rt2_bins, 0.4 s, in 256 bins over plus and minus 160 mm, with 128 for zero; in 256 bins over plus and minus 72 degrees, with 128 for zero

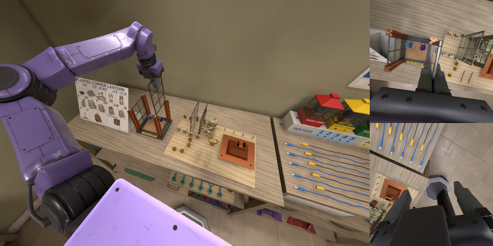R 462 -480 400, 0 0 -100, -71 -71 0, 94. L 533 388 352, 21 2 -98, 14 -99 0, 7. Base. Head 26 50. Camera 120 34 694, 58 28 -77, 44 -90 0

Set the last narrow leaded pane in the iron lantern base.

0 128 128 128 128 128 128 0 127 128 122 128 128 128 254 128 128 128 128 128
